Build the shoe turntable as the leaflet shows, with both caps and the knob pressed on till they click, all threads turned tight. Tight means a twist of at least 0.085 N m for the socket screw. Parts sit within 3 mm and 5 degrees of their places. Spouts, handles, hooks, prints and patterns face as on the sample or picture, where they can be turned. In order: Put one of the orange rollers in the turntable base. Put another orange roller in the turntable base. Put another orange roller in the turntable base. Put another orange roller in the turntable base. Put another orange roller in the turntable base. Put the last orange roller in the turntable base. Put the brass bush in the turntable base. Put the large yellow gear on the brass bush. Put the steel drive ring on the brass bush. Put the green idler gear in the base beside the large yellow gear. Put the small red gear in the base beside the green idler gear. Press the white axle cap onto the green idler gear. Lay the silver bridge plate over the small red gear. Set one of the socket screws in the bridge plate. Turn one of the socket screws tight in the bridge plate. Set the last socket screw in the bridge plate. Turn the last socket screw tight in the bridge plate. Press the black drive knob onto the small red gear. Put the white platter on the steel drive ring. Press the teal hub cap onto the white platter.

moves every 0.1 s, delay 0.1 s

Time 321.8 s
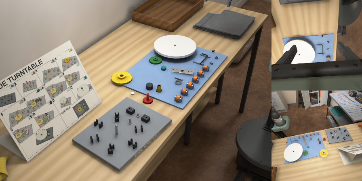C537 R600687670500600500583500445110e677602631

hold
B504500496
B513500484
B526500469
B538501455
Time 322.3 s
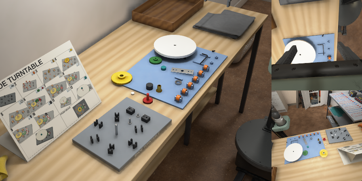C537 R599687670500600500582500442110e676602629

B548503443
B555505435
B559508431
B558511431
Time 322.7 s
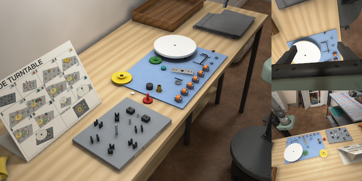C537 R596687669500600500570500429110e665602617

B554513434
B548515440
B539514450
B528511463
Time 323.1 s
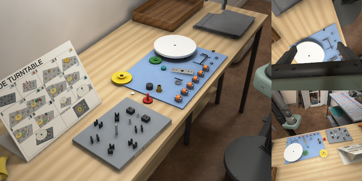C537 R596687665500600500555500416110e653602600

B516508478
hold
hold
hold
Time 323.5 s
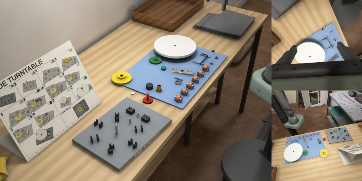C537 R597687664500600500550500413110e648602594

hold
hold
hold
R496495492501502501460
R492492483501504502460
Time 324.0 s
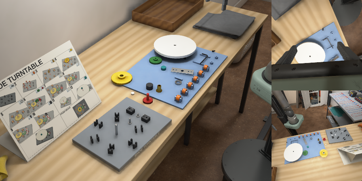C537 R597687665500600500550500413110e649602595

R486498471502506504460
R481508462503509505460
R479514457503511506466
R479517457503511507500
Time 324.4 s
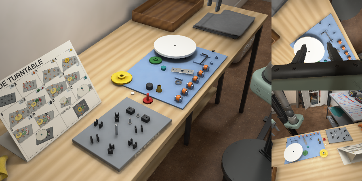C537 R591687652495600503541505409040e654601588

R478518457503512507500
R478519456503513508500
R478519457502513508500
R479518457502513509500
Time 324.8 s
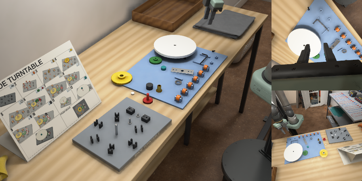C537 R582695633485598510523513404036e660600582

R478519457502514510500
R479519457502514510500
R478518458501514510500
R478518458500513511500
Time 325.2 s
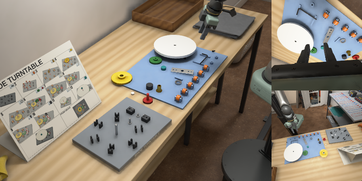C537 R573703614474595518500518402036e662600579

R480518459500513510500
R481517461500512509500
R481516463500512510500
R482516463499511510500
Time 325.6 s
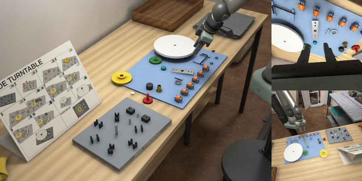C537 R565710598466591523482518403036e655601579

R481516462498511510500
R479517460499511511500
R478518458499511511500
R478518456498510511500e453514497
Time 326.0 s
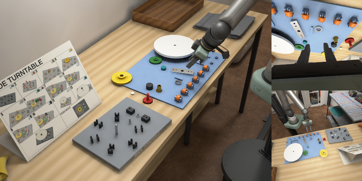C537 R556718579456585530462512408036e641603580

R479518458498509510500
R480520462498508509500
R485520469499506507500
R491518480499504504500
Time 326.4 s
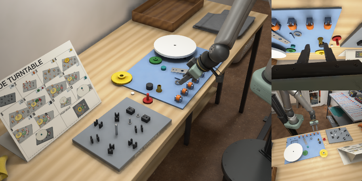C537 R548727560448579534448503414036e621610577

R495513490499502502500
R498507497
hold
hold
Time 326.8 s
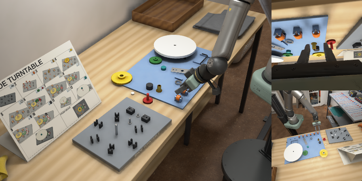C537 R545733554447577535445500417036e612615573

R500499500
R499503500
R499510499
R499517499
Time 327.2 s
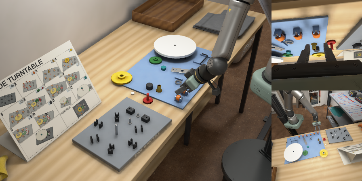C537 R545734554447577535445500416036e612615573

R499521500
R500520501
R500516500
R500510499
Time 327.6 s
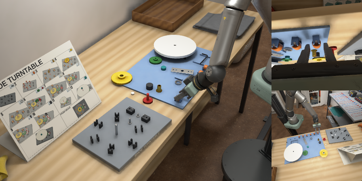C537 R545742554447577535445500416036e606619571

R500505500
hold
hold
hold
R500499500500500501464
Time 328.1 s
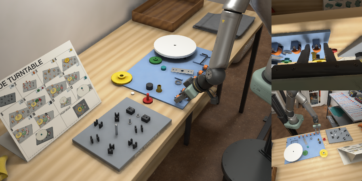C537 R545744554447577535445500416036e603621571

hold
R500500500
hold
R500495500
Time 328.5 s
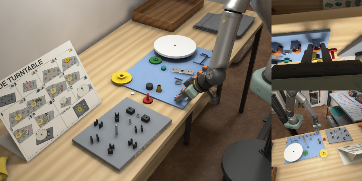C537 R545744554446576535445500416022e604621571

R500484500
R495473496499498498500
R485467488498494495500
R473469480497490493500e509493513
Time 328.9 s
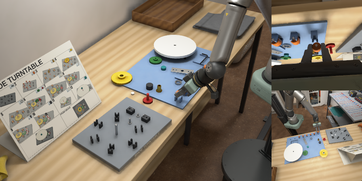C537 R543735553447578533447500415022e609617572

R463479473497488492500e493504513
R457488469497487493500e480513509
R455494467497485494500
R455497468497484495500
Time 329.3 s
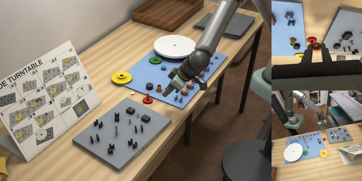C537 R527727540451585520463501407022e607618577

R455500468498484496500
R455500467499483498500e468531502
R454500467499483499500e468534501
R454500468499483501500e470535496
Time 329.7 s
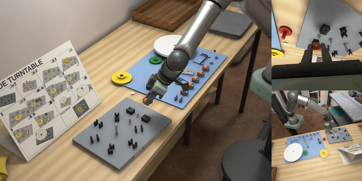C537 R507726525453588506487500401022e593630578

R454500467499483502500
R454500467500483504500
R454501468500483506500
R454501466499484507500
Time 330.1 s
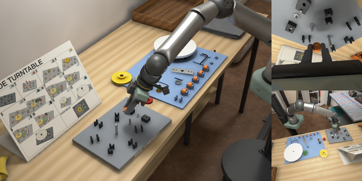C537 R487726511451587493512499401022e581646574

R453502466498485508500
R455506467498487509500e482552474
R458511469498489509500
R466517476499491508500
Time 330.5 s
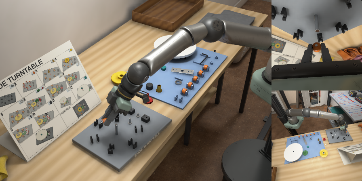C537 R468728496445581480533499406022e573666564

R480519485500494506500
R491515493500497503500
R497508497
hold
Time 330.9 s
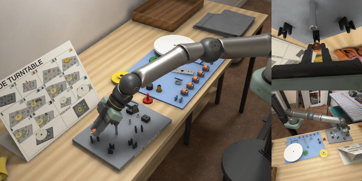C537 R460735491442577474540500408022e571683553

hold
R499507500
R499513500
R500515499
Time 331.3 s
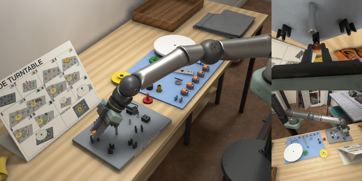C537 R460737491442577475540500408022e571684552

R500512500
R500507500
hold
hold
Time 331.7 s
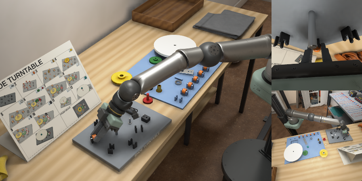C537 R460741491441577475540500408022e571687552

hold
R500500500500500500514
hold
hold
hold
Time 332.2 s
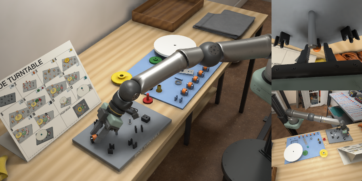C537 R460741491441577475540500408036e571687552

R500498500
R501489500
R503478502499501498500
R514473511497503493500
R526474521495505489500
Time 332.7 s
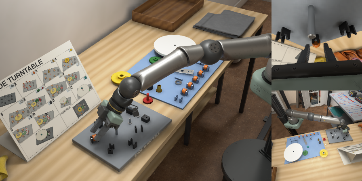C537 R460736491442577475540499408036e571684553

R535480528494506487500
R540490529494507485500e504464549
R540496530495507484500
R538498530495507484500
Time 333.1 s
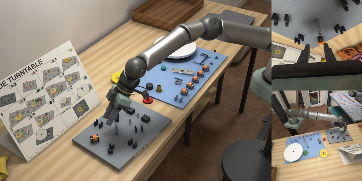C537 R474728502455585473530486406036e572665572

R538501528495508483500
R537502527495508483500
R536501526496508483500e508491530
R535501526497508484500e508492528
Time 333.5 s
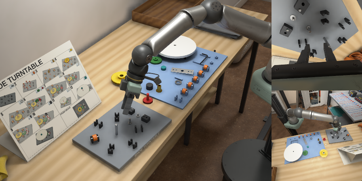C537 R490727515473592471514474404036e575656587

R534502525497508484500e508493525
R534501525498508483500e508494523
R534500525498508483500e508495523
R535500525499509483500e509494522
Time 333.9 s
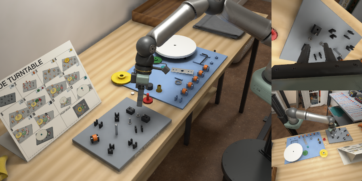C537 R504728526491595470495470405036e579653599

R535501525499509484500
R534501525499508484500
R535500527500508483500
R536500527501508483500e511496520
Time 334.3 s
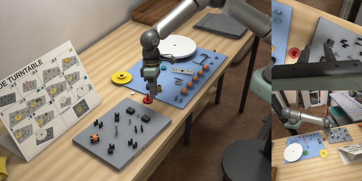C537 R519728538510594469475472407036e583650609

R536501528501508484500e512497521
R537502529502508484500e513496520
R539504530502508483500e513496520
R540508530502508483500e513497520
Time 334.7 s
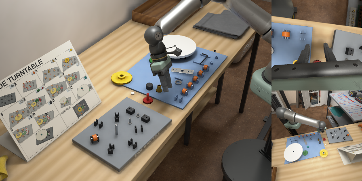C537 R535728550528591469458482411036e589647618

R537514529503507485500e511501518
R532519525503505487500e507505515
R521521516502503491500e501508510
R510519508501502495500e497509505
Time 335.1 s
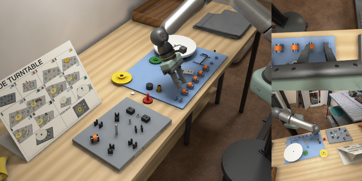C537 R551734563545584468447497416036e594647626

R503511502
hold
R500500500
hold
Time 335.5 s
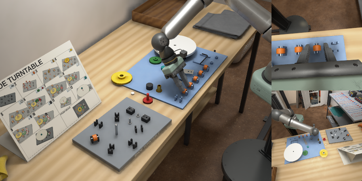C537 R553739565548582468445500417036e593650627

R499501500
R499506500
R500511500
R500512500
R500510500
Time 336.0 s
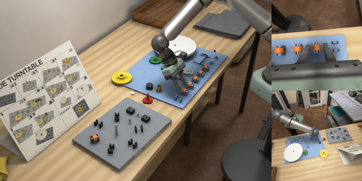C537 R553741565548582468445500416036e592651627

hold
R500501500
hold
hold
R500500500500500500464
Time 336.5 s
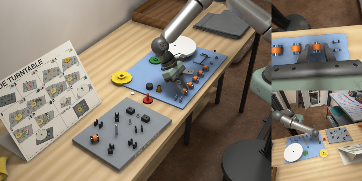C537 R553744565548582468445500416036e591652627

hold
hold
hold
R500494500
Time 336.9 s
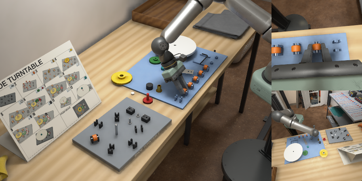C537 R553744565548582468445500416022e591652627

R500483500
R494476493501502501500e505489496
R483475481502506503500e500490489
R473480470502510504500e493492481
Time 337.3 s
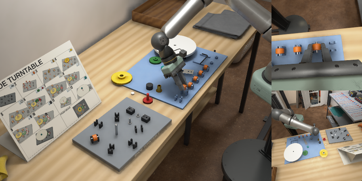C537 R551736563546583468443500418022e593649626

R467489463503513505500e487496476
R464497461503514505500
R463500460502515506500
R463501460501516507500
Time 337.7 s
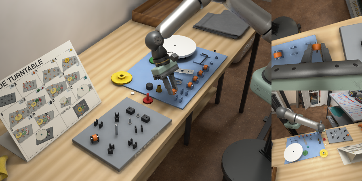C537 R537732546533587464428499430022e588647616

R463501460501517506500e487505474
R463501461500517506500e488506475
R464501461499517506500e489505474
R464500461499517506500e490505473
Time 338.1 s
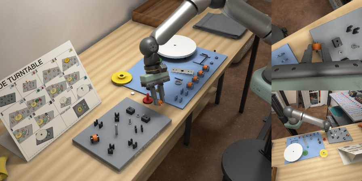C537 R521732529516590458414492450022e582649604

R464501462498517506500
R464500462497517506500
R464500462496518505500
R463500461496517505500
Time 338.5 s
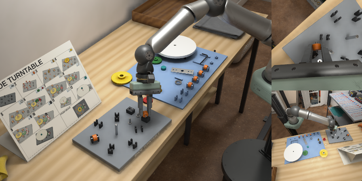C537 R506732511498588453405484474022e578652591

R462500461495517505500
R463500460495516505500e491521466
R463500460494515504500
R463503461494513504500
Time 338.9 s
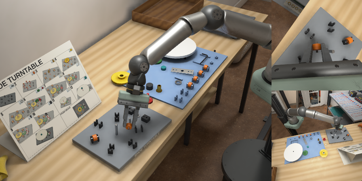C537 R490732493481584450403477499022e574659575

R465506463495511504500
R473510471496509503500
R483513482497506502500
R491511492
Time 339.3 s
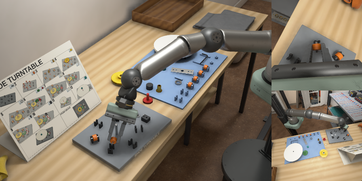C537 R478735479470580448405474516022e572674558

R497506497
R499502500
hold
hold
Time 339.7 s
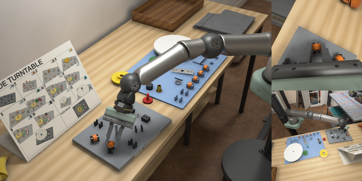C537 R476737478469579447405474517022e572679554

R500505500
R500510501
R500511501
R500507501
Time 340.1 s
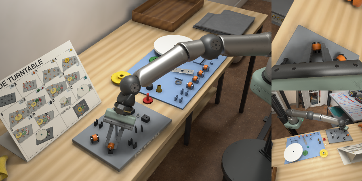C537 R476740478469579447405474517022e572680554

R500504500
hold
hold
hold
R500500500500500500514
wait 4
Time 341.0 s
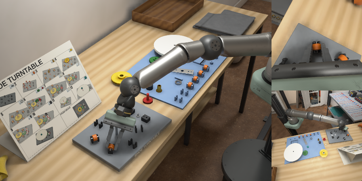C537 R476741478469579447405474517022e571681554

hold
hold
hold
R500494500
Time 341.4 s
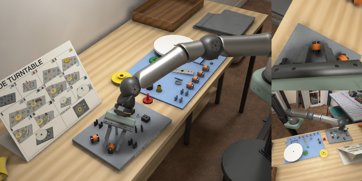C537 R476741478469579447405474517036e571681554

R500482500
R506474506502499501500
R516473518506496503500
R526479531509494504500
